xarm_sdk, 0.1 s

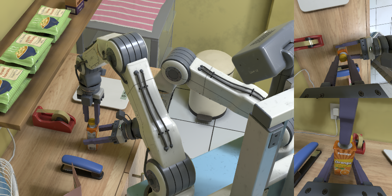R 746 204 50, 58 74 -34, 79 -62 0, 47. L 737 192 133, 0 0 -100, -75 -66 0, 26. Camera -378 697 1302, 63 -41 -66, -52 -85 4
right.set_servo_cartesian([745.8, 204.1, 49.6, -179.9, -70.0, 51.9])
right.set_gripper_position(497)
left.set_servo_cartesian([737.3, 191.9, 133.0, 179.9, -0.1, -48.8])
left.set_gripper_position(279)

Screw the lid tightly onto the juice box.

right.set_servo_cartesian([745.8, 204.2, 49.4, -179.8, -70.0, 51.8])
right.set_gripper_position(433)
left.set_servo_cartesian([736.8, 191.7, 132.8, 179.9, -0.1, -48.8])
left.set_gripper_position(1)
